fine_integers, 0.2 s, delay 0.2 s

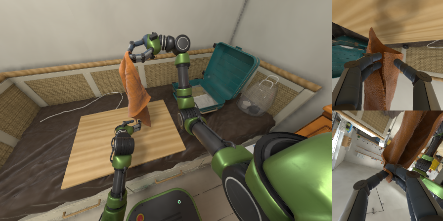R 609 -31 551, -34 92 -19, -77 -39 -51, 0, tips 0 -4 145, 12 4 146, -12 6 147. L 576 26 168, 73 -50 -47, 56 83 0, 26, tips 0 22 145, 12 -21 147, -12 -21 147. Base. Head -18 46. Camera 110 -25 722, 66 -21 -72, -31 -95 0
60907,-3124,55097,-17740,6187,9856,0,0,-438,14455,1151,384,14637,-1152,649,14721,57595,2625,16794,6117,19906,-3699,2566,0,2206,14534,1152,-2067,14653,-1151,-2073,14678,0,0,0,-3131,8031

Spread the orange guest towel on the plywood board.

60887,-3112,55117,-17741,6182,9863,0,0,2287,12676,1152,-1897,13368,-1151,-1798,13328,57921,2390,16891,6116,19905,-3693,2636,0,2252,14554,1152,-2147,14684,-1151,-2056,14656,-3,19,-4,-3127,8031
